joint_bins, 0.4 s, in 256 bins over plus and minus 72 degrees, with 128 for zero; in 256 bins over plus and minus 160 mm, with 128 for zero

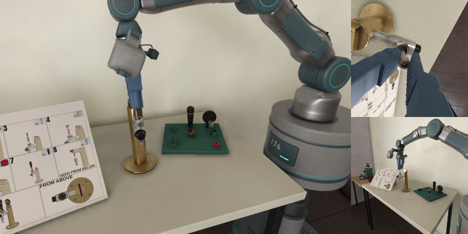R joints 5 47 54 8 81 -7, 729 -33 276, 0 14 -99, 0 99 14, 15. Torso joints 219. Base. Camera 823 519 497, -32 -84 -43, -93 36 -2

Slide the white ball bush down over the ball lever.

128 128 133 127 123 128 33 128 128 128 128
